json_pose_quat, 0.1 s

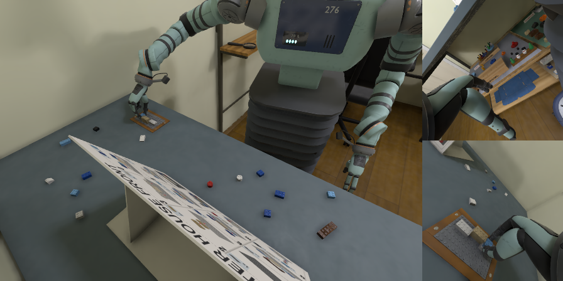R 289 -525 826, 0 0 -100, 96 -29 0, 4, tips 12 28 104, 13 51 105, 6 38 53. L 173 250 641, 0 0 -100, -100 0 0, 81, tips 13 10 103, 18 -89 104, 3 -90 105. Base. Camera 777 -2 1286, -66 -31 -68, -40 92 -4
{"right": {"position": [0.289, -0.525, 0.826], "rotation": [0.000, 0.805, 0.594, -0.001], "gripper": 0.004, "thumb": [0.012, 0.028, 0.104], "index": [0.013, 0.051, 0.105], "middle": [0.006, 0.038, 0.053]}, "left": {"position": [0.173, 0.250, 0.641], "rotation": [0.001, 0.707, -0.707, -0.001], "gripper": 0.081, "thumb": [0.013, 0.010, 0.103], "index": [0.018, -0.089, 0.104], "middle": [0.003, -0.090, 0.105]}, "base": [0.000, 0.000, 0.000]}

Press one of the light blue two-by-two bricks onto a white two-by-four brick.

{"right": {"position": [0.287, -0.522, 0.824], "rotation": [-0.001, 0.805, 0.594, 0.000], "gripper": 0.000, "thumb": [0.014, 0.041, 0.100], "index": [0.015, 0.039, 0.101]}, "left": {"position": [0.174, 0.250, 0.641], "rotation": [0.002, 0.707, -0.707, -0.001]}}
